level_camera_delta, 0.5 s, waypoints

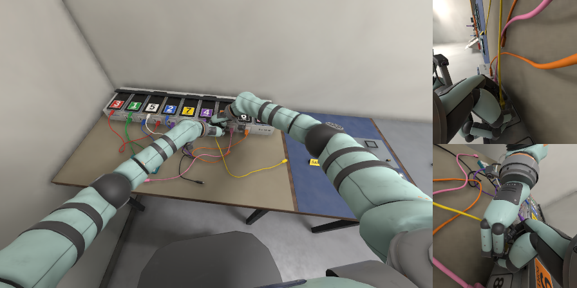R 13 550 476, -5 99 9, -99 -6 13, 4, tips 16 28 91, 15 51 91, 5 38 52. L 13 552 470, 7 69 72, -99 0 10, 0, tips 16 -29 92, 15 -49 92, 5 -36 61. Base. Head -9 46. Camera 1332, 2 81 58, 100 -2 0

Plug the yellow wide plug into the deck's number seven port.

R501503501499501500496t500513493i502487494m500500500 L501499498500500500499t494498497i499500501m500499503 B500500500
